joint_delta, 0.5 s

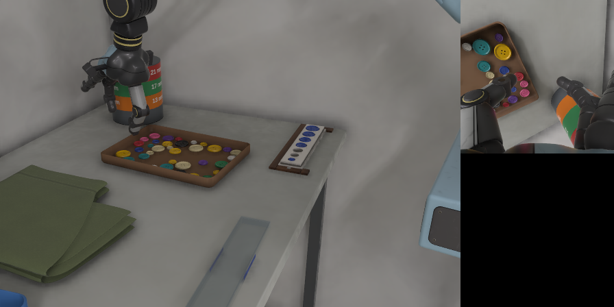R joints -9 43 -9 87 1 35 21, 880 23 78, 25 -8 -96, 92 -29 27, 73, tips 0 -50 176, 30 125 157, 0 47 178, -30 125 157. Torso joints 435. Base. Camera 108 836 479, 46 -78 -42, -86 -51 0

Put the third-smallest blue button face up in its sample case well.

R502515502506501475500499t500500500i500501500m500500500 B500500500
